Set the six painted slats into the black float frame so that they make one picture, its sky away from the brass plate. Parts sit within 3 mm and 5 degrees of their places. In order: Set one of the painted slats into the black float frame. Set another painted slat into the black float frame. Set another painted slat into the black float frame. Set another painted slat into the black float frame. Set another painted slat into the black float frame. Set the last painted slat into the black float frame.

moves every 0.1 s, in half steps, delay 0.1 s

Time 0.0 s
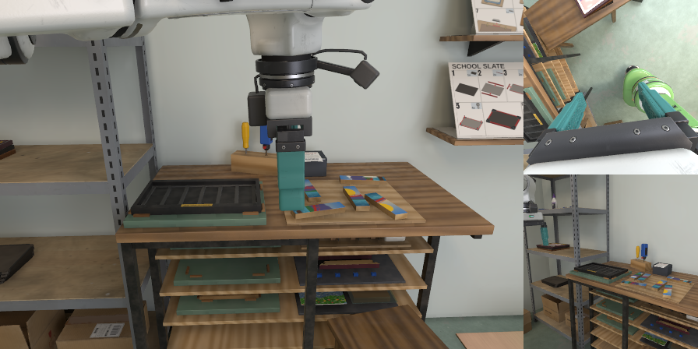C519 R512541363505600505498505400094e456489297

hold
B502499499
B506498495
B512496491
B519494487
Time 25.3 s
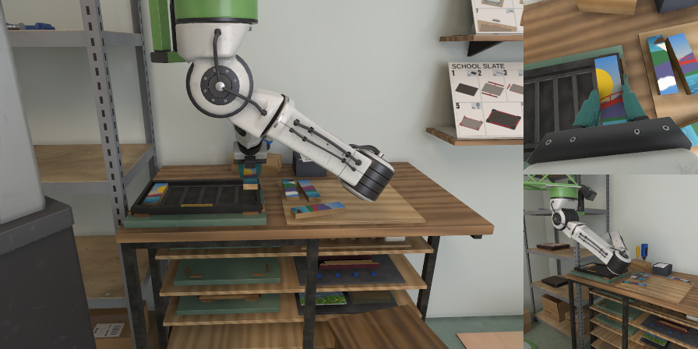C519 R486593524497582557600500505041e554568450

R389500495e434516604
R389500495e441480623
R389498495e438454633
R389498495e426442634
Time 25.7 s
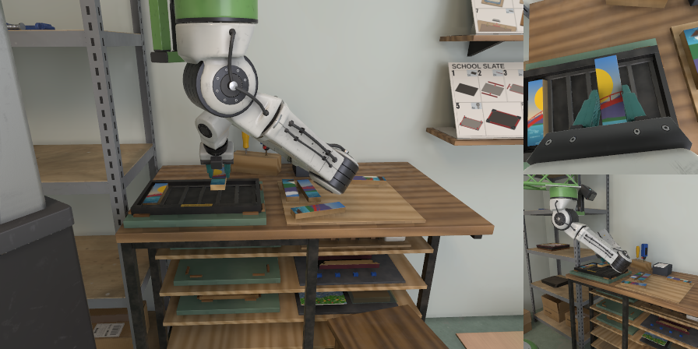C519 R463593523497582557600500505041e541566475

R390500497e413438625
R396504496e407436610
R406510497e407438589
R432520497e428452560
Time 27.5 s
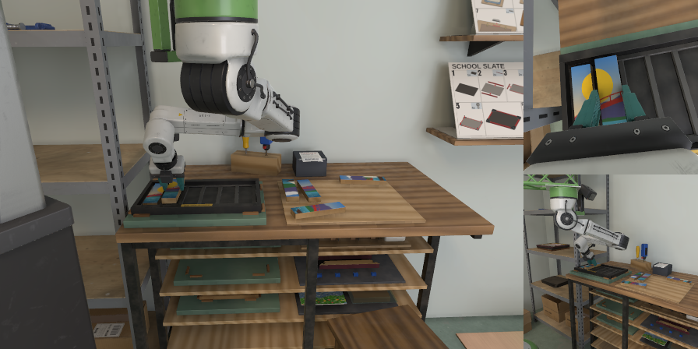C519 R432604522497582557600500505041e516549503

R500512500
R500508500
hold
hold
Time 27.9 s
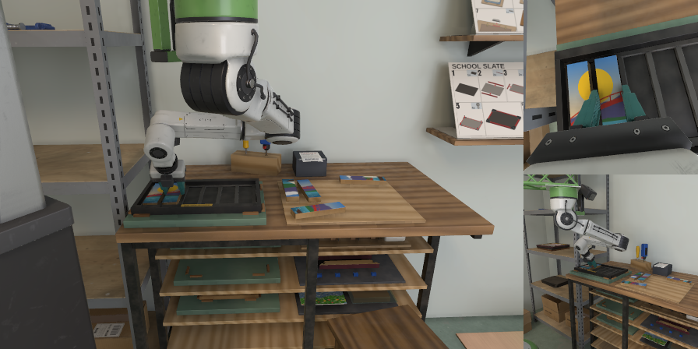C519 R432607522497582557600500505041e516550502

hold
R500498500500500500514
R500498500500500500504
R500490500
R500474500
R503454500
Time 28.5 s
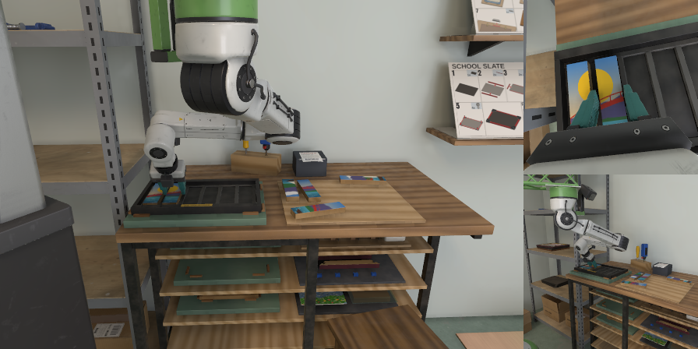C519 R432606522497582557600500505051e516550502

R510436501e506444521
R533432501e527422518
R563438506500498500500
R589456507498498499504
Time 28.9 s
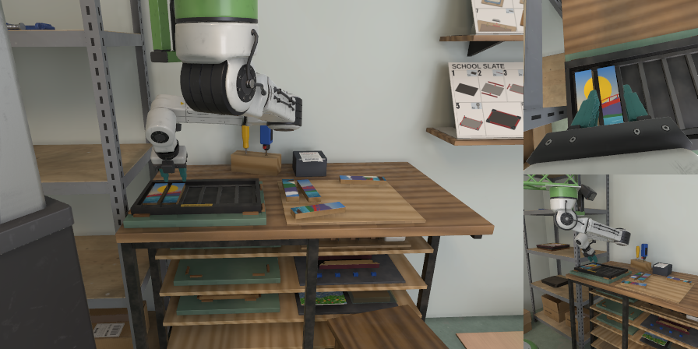C519 R437593523497582558600500505045e523536504

R603480508498498499500
R607496509500498500500
R612502510500496500500
R610502509e603460409
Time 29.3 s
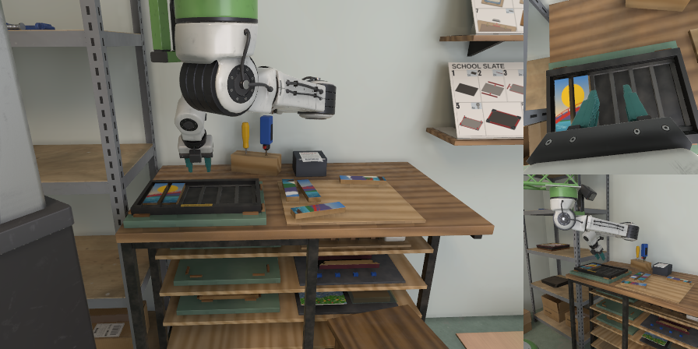C519 R456589524496582557600500507045e541531494

R610502509500498500500e595456402
R610502509500498500500e585458396
R611502508500498500500e572458393
R610500509500496500500
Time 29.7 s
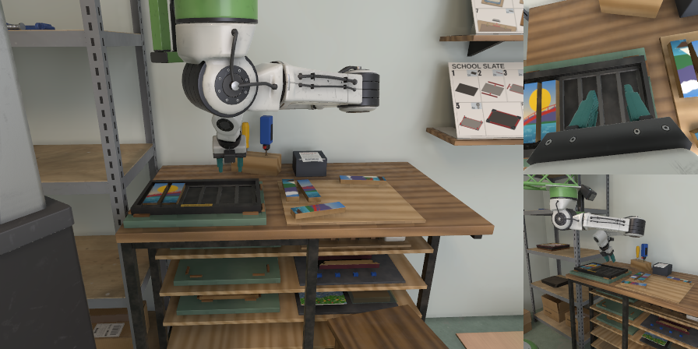C519 R480589526495582557600500509049e561523473

R610502509
R612502510500498500500
R612502510498498499500e526448420
R612502510500496500500e517442430
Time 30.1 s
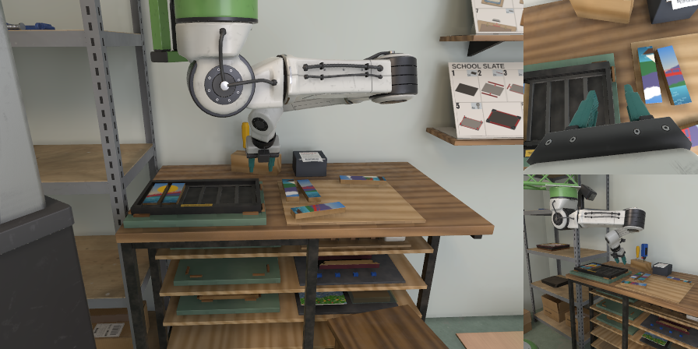C519 R503590528494582557599500511049e572514451

R610502509
R607502509500498500500
R600508511
R586514515500498500500
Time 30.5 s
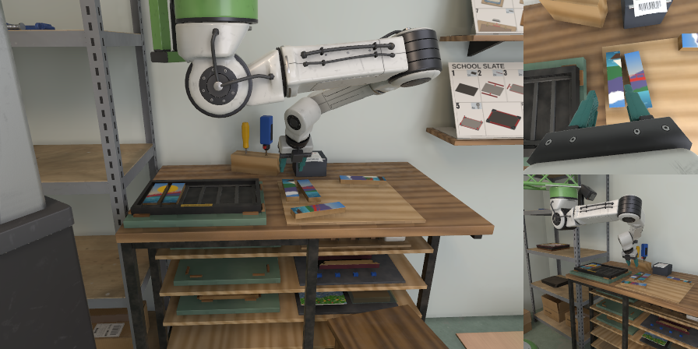C519 R530590530493582556599500513049e575501437

R565522519
R540526518500498500500
R517524514
R505516510
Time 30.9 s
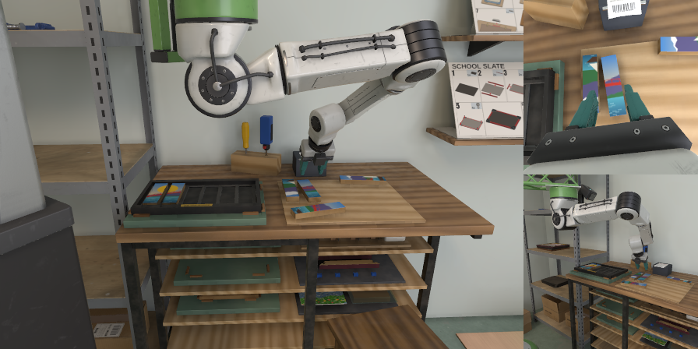C519 R542595534492582556599500515049e575502438

hold
hold
hold
hold
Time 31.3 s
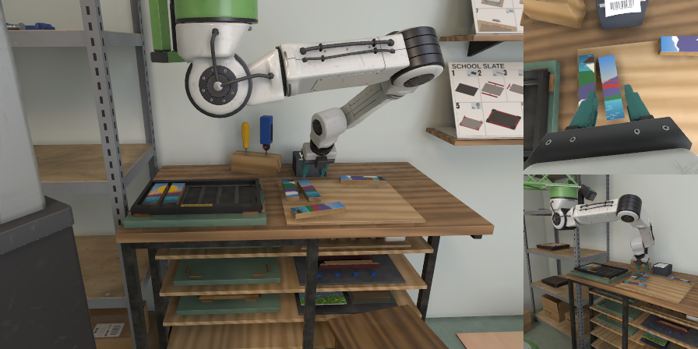C519 R542597535492582556599500515049e575503438

hold
R495520512
R493542523
R492552528e495538537
R494546526
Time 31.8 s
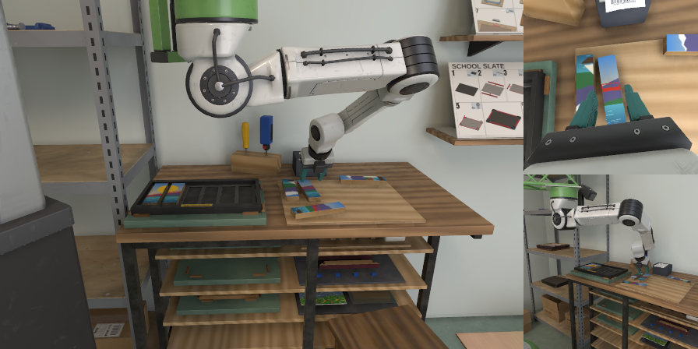C519 R541604539492582556599500515049e574509443

R495538522
R499530517
R500520513
R498512509
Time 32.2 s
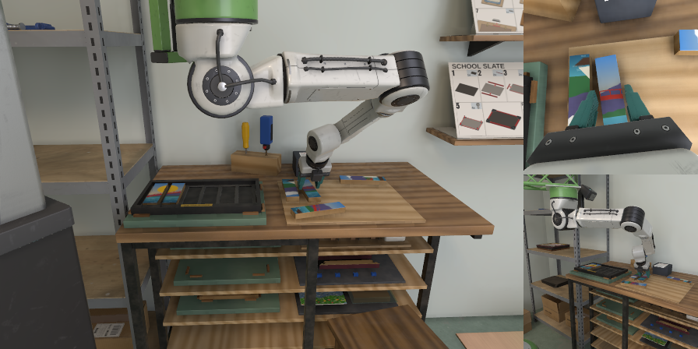C519 R541611543492582556599500515049e573515448

hold
R500502500
hold
R500500500500500500460
R500498500500500500460
R500498500500500500460
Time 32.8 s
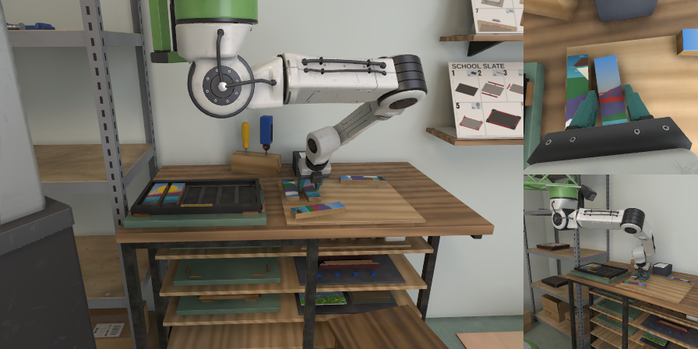C519 R540612543492582556599500515049e573516448

hold
R498500499500500500460
R498500499500500500490
R498500499500500500490
R500500500500500500490
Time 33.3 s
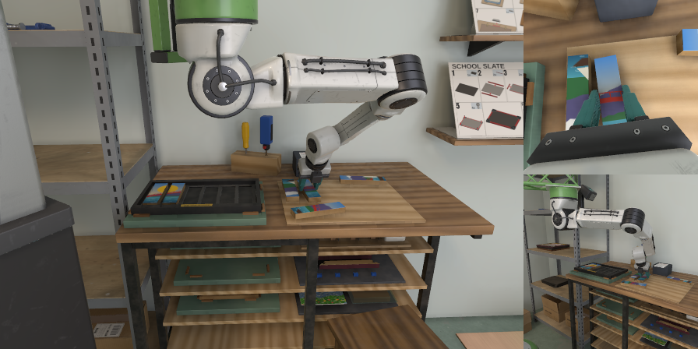C519 R540612543492582556599500515041e573516448

hold
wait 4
R500480500
R498460499
R493436499
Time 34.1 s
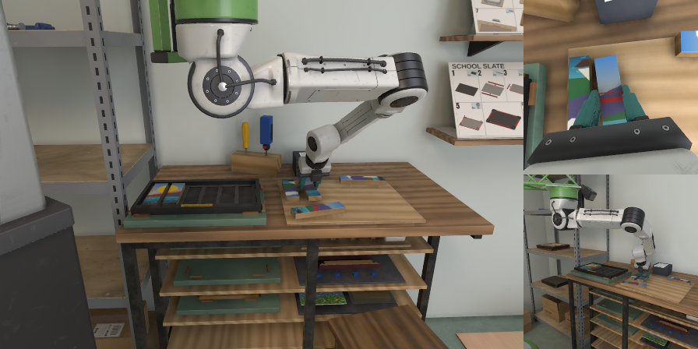C519 R540608543492582556599500515041e573513448

R481424497e498438496
R451430490e496446502
R422450481499502502500
R402474477499504502500
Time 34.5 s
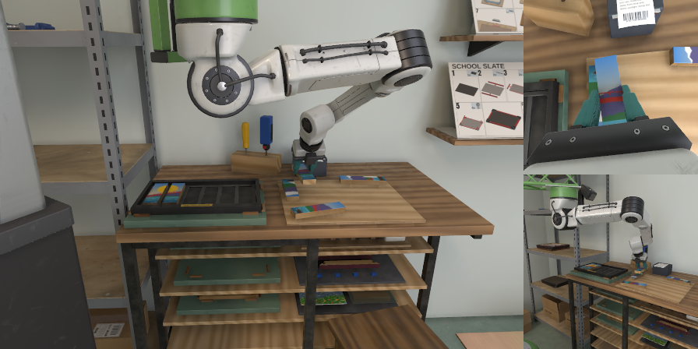C519 R531594541492582556599500514041e573503448

R394490476500504500500
R392498477
R393498478500504500500
R392498477500504500500
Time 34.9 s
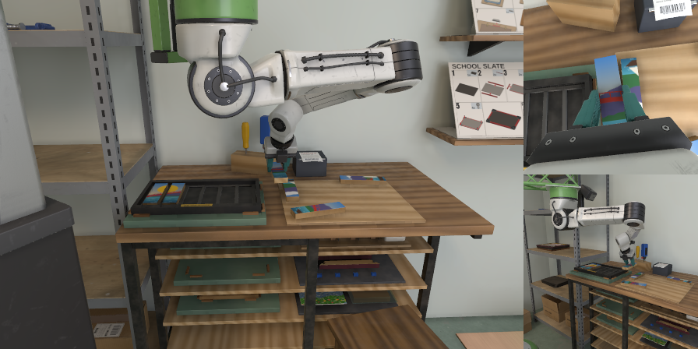C519 R508593536493582556599500511041e571511455

R392500477500504500500e468540572
R392500477e459538580
R390500475498502499500e448544587
R391500474500504500500e438544589
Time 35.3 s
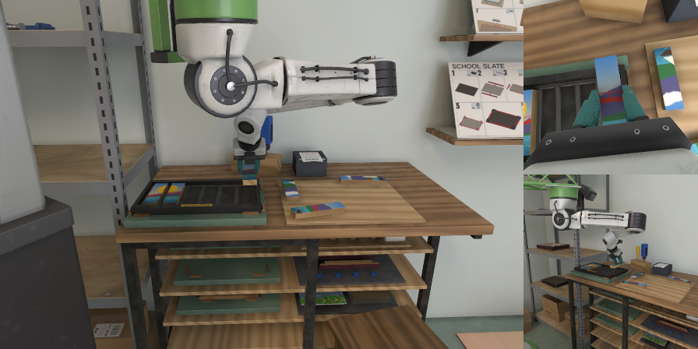C519 R485593531495582556600500509041e563520472

R393500475500504500500
R393500475501504498500
R392500477
R399504477500502500500
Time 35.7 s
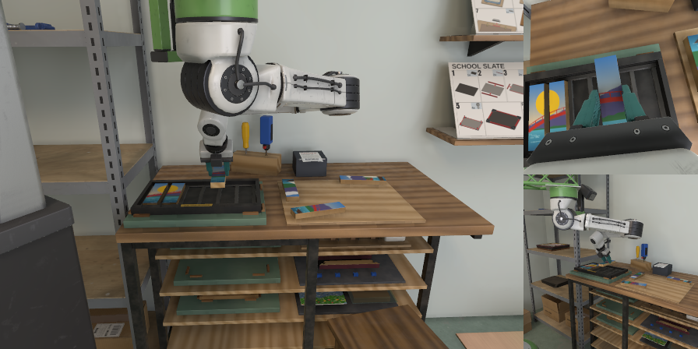C519 R462593526497582557600500506041e545530491

R410510479500504500500
R435522484
R458528491e454522524
R483530496
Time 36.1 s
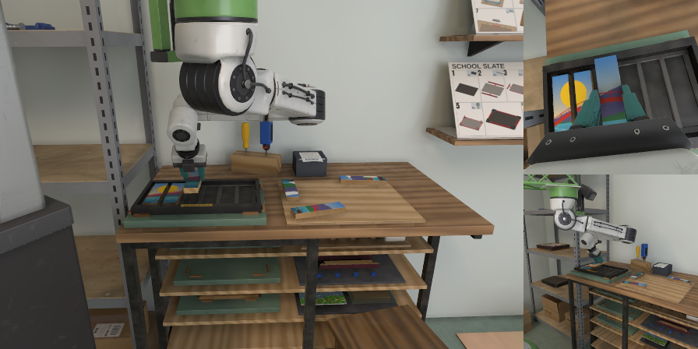C519 R448596523498582557600500504041e532536499

R494526498
R498520499
R500512500
R500504500
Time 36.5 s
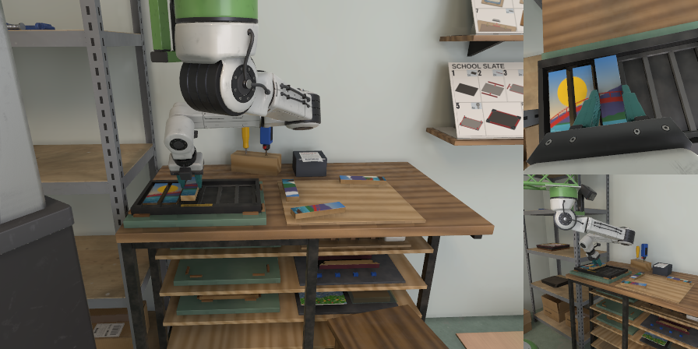C519 R446602523498582557600500505041e529539500

hold
hold
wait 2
R500510500
R500518500
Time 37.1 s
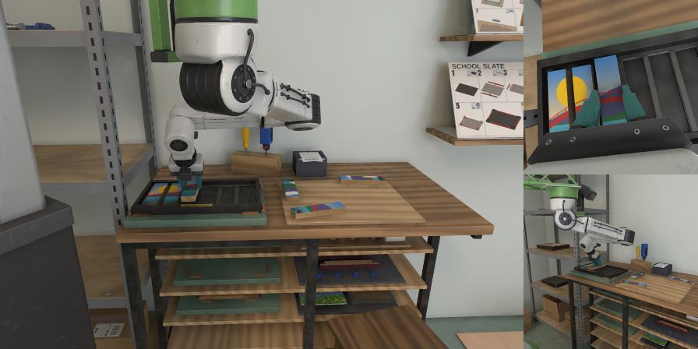C519 R446603523498582557600500505041e529540500

R500520500
R500516500
R500512500
hold
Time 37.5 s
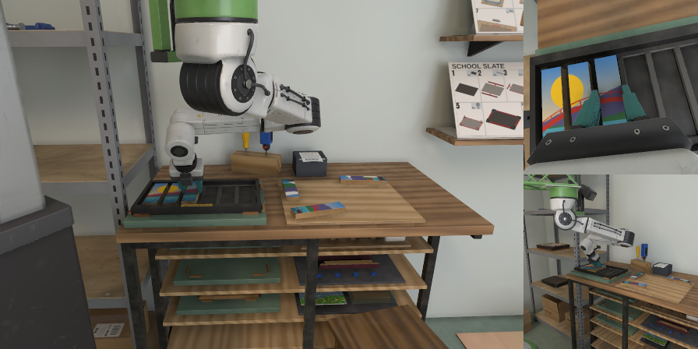C519 R446606523498582557600500505041e529542499

R500502500
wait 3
R501500498500500500515
R501500498500500500504
R500492500
R500476500
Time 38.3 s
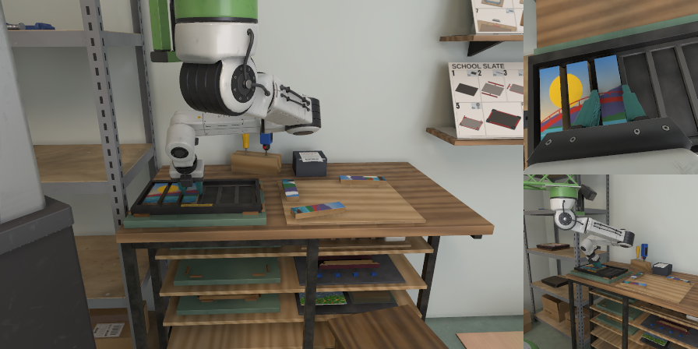C519 R446607523498582557600500505041e529542499

R501456498
R507438498500504500500
R526432493499512502500
R554436488497522500500e535466490
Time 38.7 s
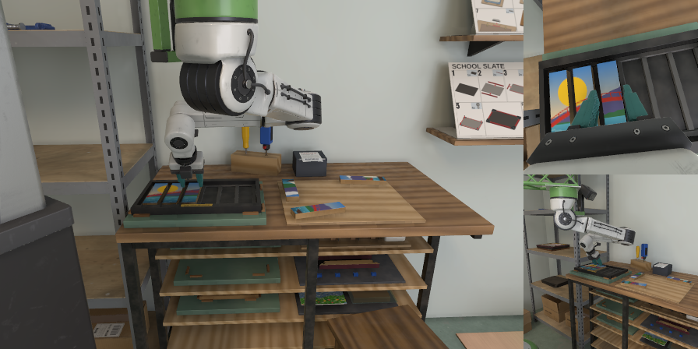C519 R447597523499582557600500502045e531537500

R582454483496532499521e546468479
R600478480496540499500e557458472
R609496477494544500500e560450467
R610504475494544500500e562448461
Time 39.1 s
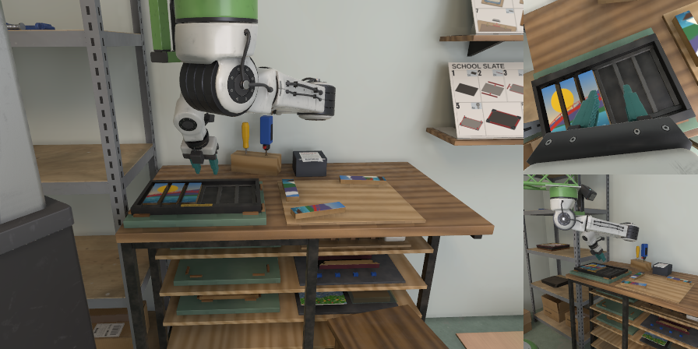C519 R466589519512584553598500478045e542528494

R611504473494546500500e564474446
R610504472496546502500e571492431
R608504474495544503500
R608504474495544503500
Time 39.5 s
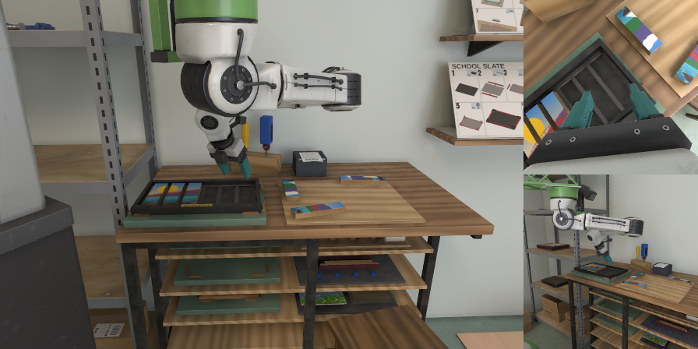C519 R489590513526586544585501448066e557525479

R608502474496544502500
R607502472496544502500
R607502472495546503500
R607502472496546505500
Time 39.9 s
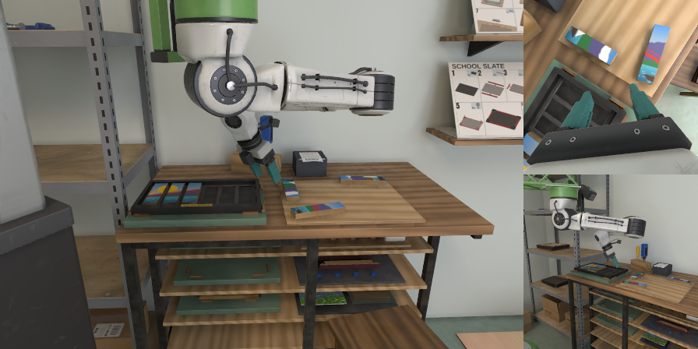C519 R512590507536588530564500423066e569524459

R603506474497542503500
R593510476497538503500e524490421
R578516482497532503500
R562522489499522502500
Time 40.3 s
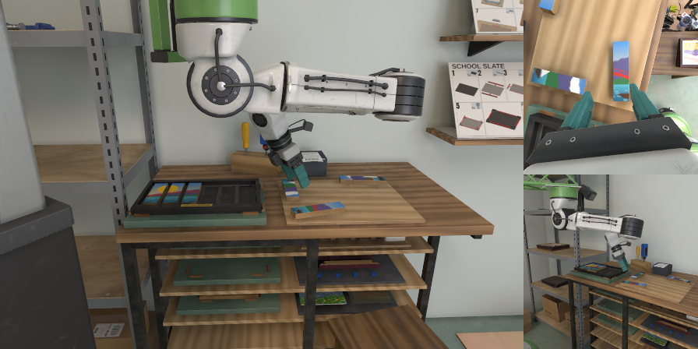C519 R531592502540590518540500409066e574523445

R542526494500514500500
R523522498
R508514499500502500500
hold
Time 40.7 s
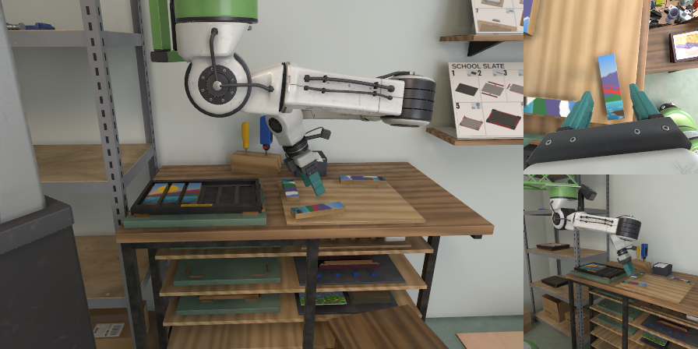C519 R541597501542590512529500404066e575525437

hold
R500500500
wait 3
R505520504
R510542506
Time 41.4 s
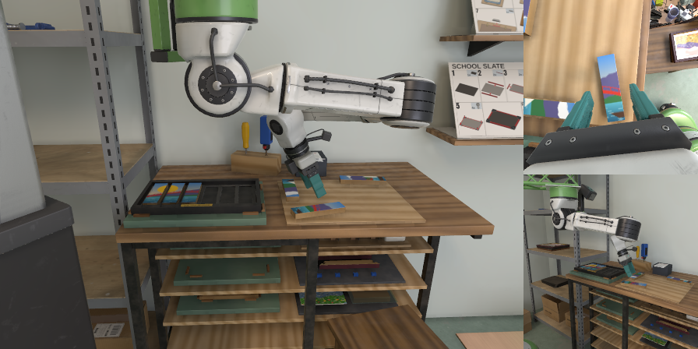C519 R541598501542590512529500404066e575526437

R513550506
R512546505
R510538503
R509530502502500501460
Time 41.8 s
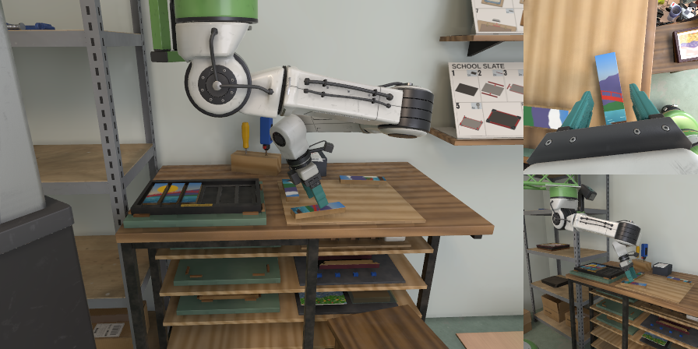C519 R544607502542590512529500404066e574530437

R506518502502500501460
R504512501500500500460
hold
hold
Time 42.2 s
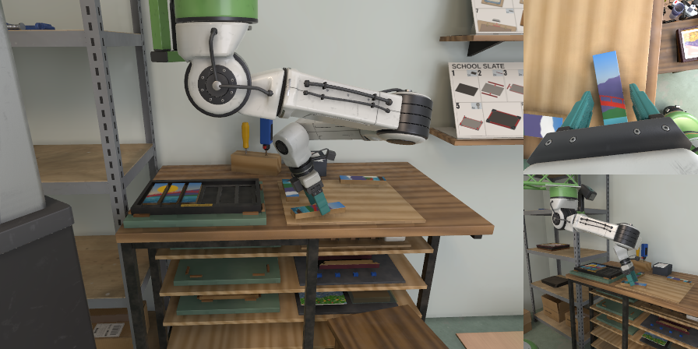C519 R545612502541590513529500404066e574533436

R500498500500500500460
R500498500500500500460
R500500500500500500460
R500500500500500500490
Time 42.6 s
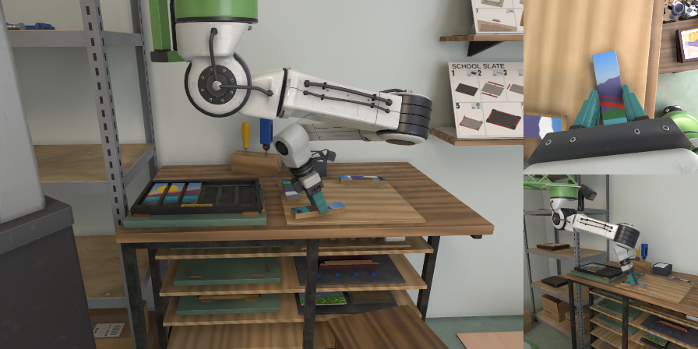C519 R545612502541590512529500404041e574533436

R498500499500500500490
R498500499500500500490
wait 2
R500480500
R500460500
R496436502500498500500
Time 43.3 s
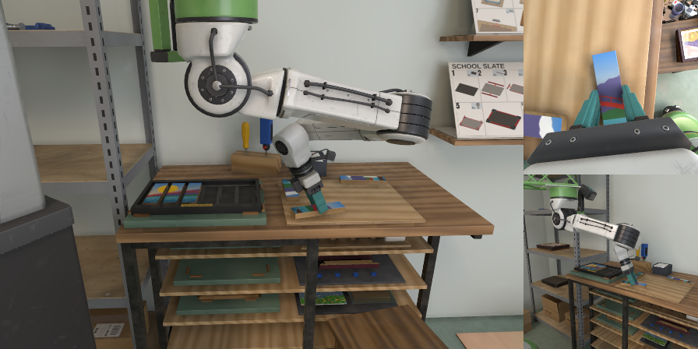C519 R545609502541590512529500404041e574530436

R485424506500492500500
R454430511500478500500
R422450521500466500500
R402472527500456500500
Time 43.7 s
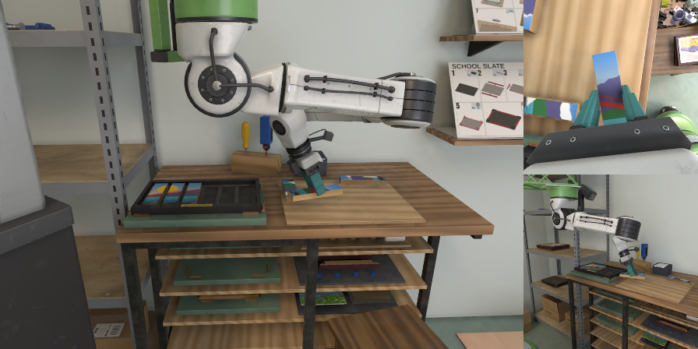C519 R538595504539590517540500408041e574523441

R392490526500452500500
R389498527500450500500e471500588
R387500528500450500500e466502589
R387500528500448500500e465504585
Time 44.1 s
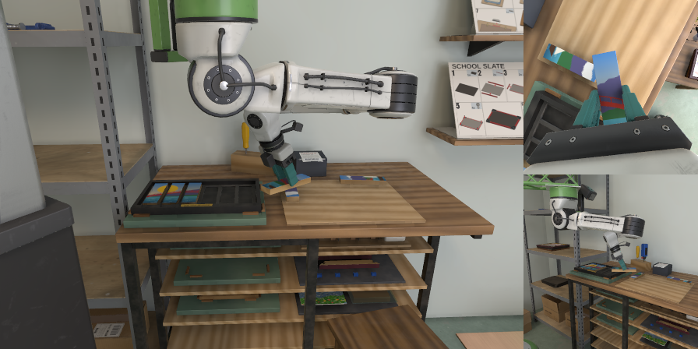C519 R516593510532590530569500428041e569523459

R386500527502448501500e456506583
R386500527502450501500e452506582
R387500525499450502500e445500581
R387500525499450502500
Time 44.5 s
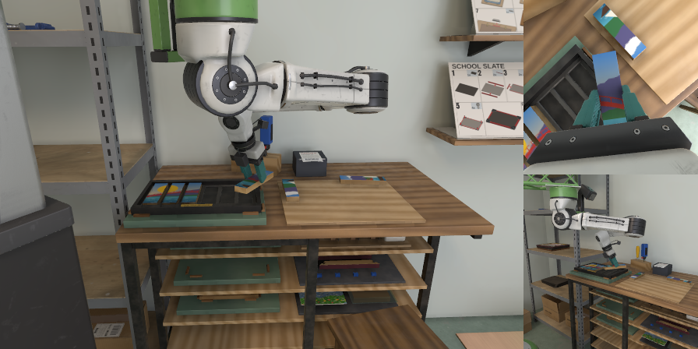C519 R491593516518590539591500458041e558524478

R388498524500450500500
R393502522502454501500
R405508519502458501500
R430520514500470500500
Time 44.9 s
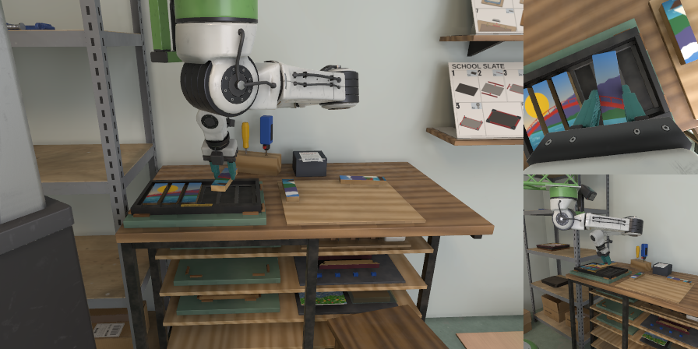C519 R468594521503590543600500492041e546525492

R458530509500482500500
R482530503500490503500
R496526499
R500518500500500500500
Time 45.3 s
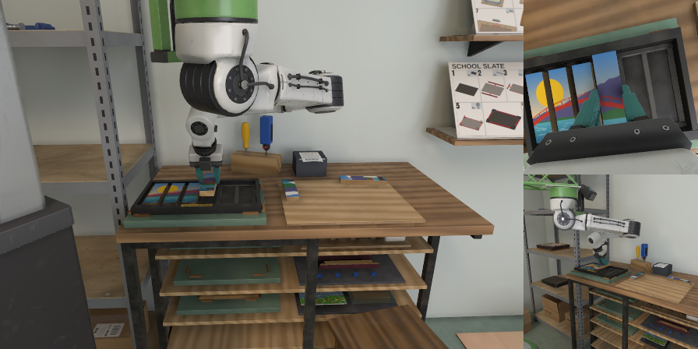C519 R460600523497590543600500505041e542529494

R500512500
R500506500
hold
hold
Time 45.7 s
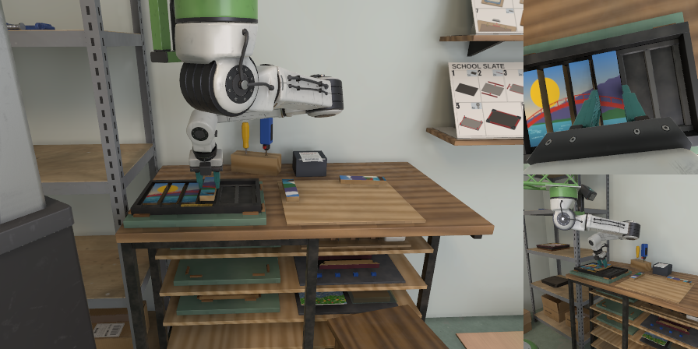C519 R460602523498590543600500505041e542530494

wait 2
R500508500
R502518501
R502522501
R500518500
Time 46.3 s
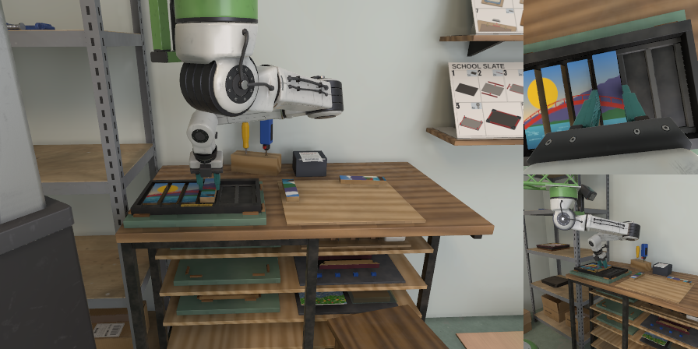C519 R460605523498590543600500505041e542532493

R500510500
R500506500
hold
hold
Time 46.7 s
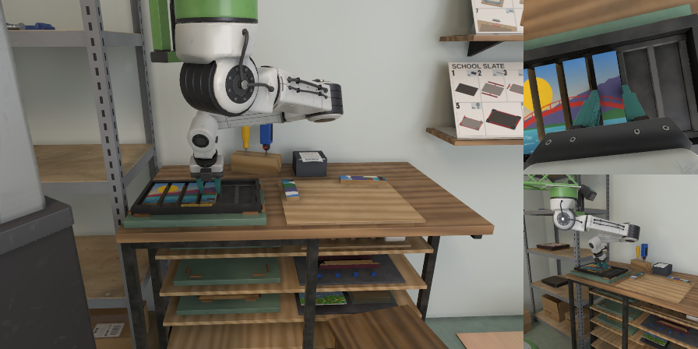C519 R460607523498590543600500505041e542533493

hold
R500500500500500500514
R500500500500500500504
R500490500e496488505
R500474500
R503456500
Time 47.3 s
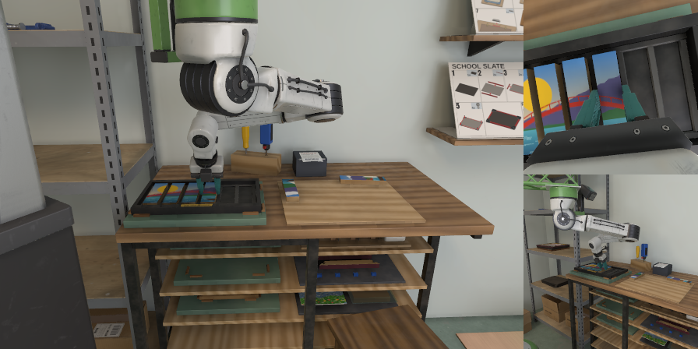C519 R460606523498590543600500505047e542531494

R509440502500504500500
R528432510500512500500
R554436522503522500500
R579454530503530500521
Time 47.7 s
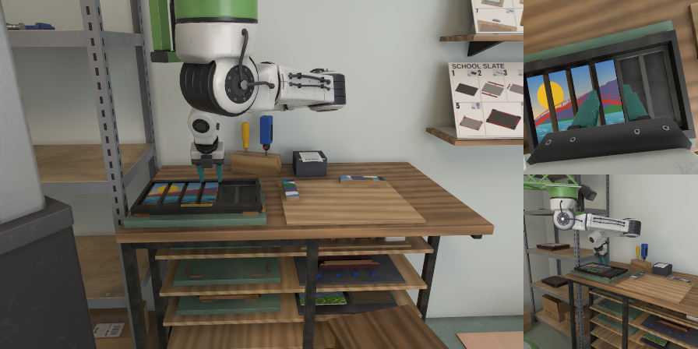C519 R463595524499590543600500501045e544525493

R595478536503536500500
R603494539504540498500e543488455
R606500539504542498500e539490457
R606502539504542498500
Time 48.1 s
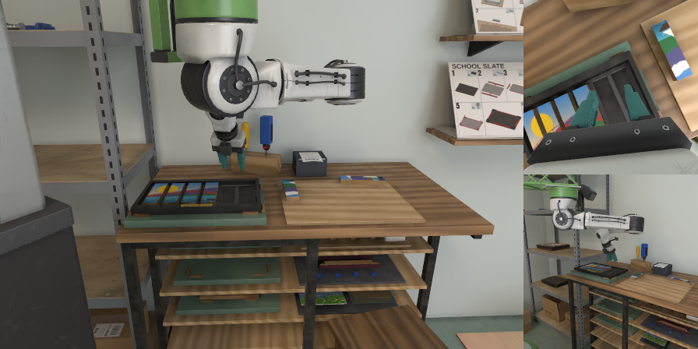C519 R482589531511589544597500476053e554520484

R607502538504542498500
R604500538503542497500
R604500538503542497500
R604502538503542497500
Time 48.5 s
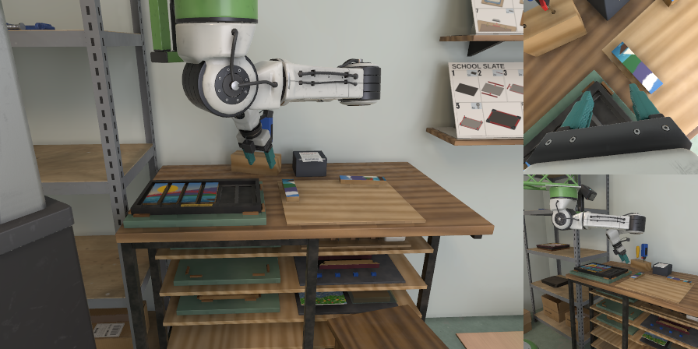C519 R505589540525588540585500447066e560520476

R605502536503540497500
R604500535503540497500
R604500535503542497500
R604500535503542497500
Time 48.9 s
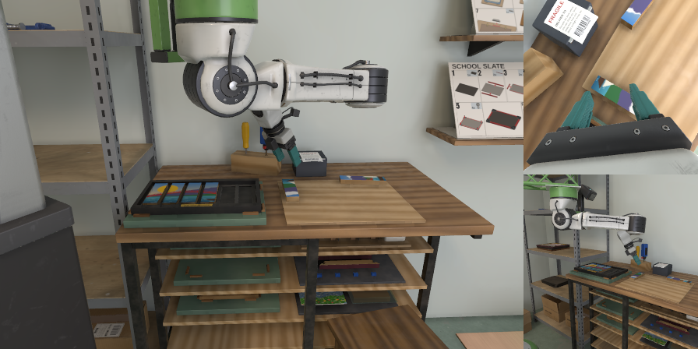C519 R530590548539587531562500421066e563521472

R604500535504540495500
R604500535504540495500
R601500535501542496500
R601500535501542496500
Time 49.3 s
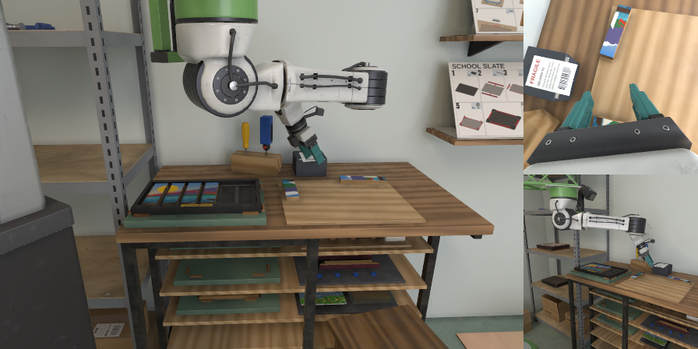C519 R553590556549585518535500406066e561522474

R601500535501540496500
R598504533501538496500
R590508529501536496500
R577514523501528496500
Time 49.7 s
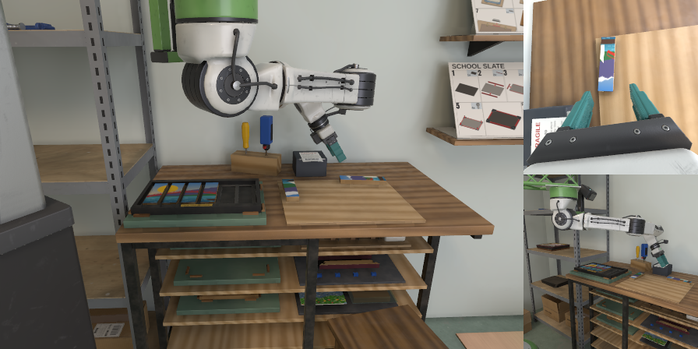C519 R574591563554584502506499400066e554524483

R561520517503518497500
R541524511503510497500
R525522505501504498500
R510514503
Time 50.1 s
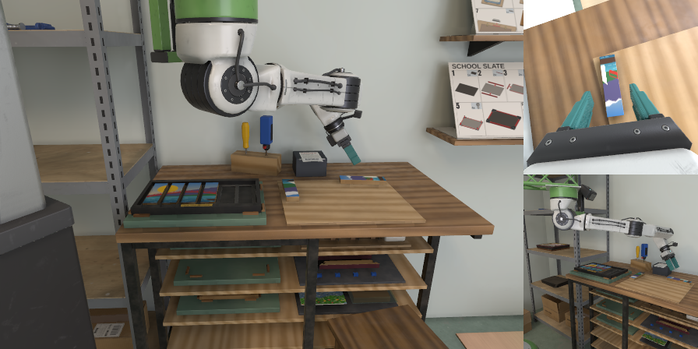C519 R586596566555583496492500400066e549527488

R504504501
hold
hold
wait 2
R508520499
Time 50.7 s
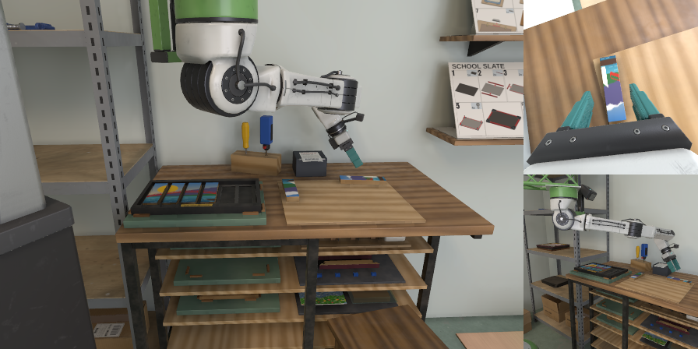C519 R587597566556583496493500400066e549527488

R518542497
R522552495
R521546497
R520538498
